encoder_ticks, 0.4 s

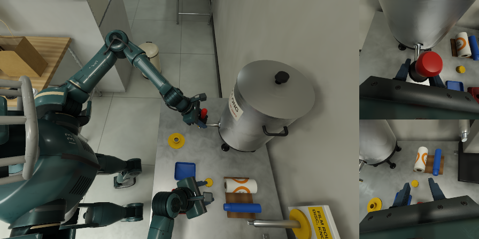R joints 106 45 -103 117 -121 65 72, 533 -132 189, 67 13 -73, 18 -98 0, 48. L joints 115 42 -123 103 -111 41 58, 594 167 159, 64 -20 -74, -29 -96 1, 43. Torso joints 335. Base. Camera 421 -180 839, 8 48 -87, 99 -14 1
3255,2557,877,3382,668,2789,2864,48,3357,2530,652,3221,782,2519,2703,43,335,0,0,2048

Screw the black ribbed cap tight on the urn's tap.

3256,2558,878,3384,669,2791,2864,48,3261,2601,772,3125,1164,2474,2013,33,335,0,0,2048
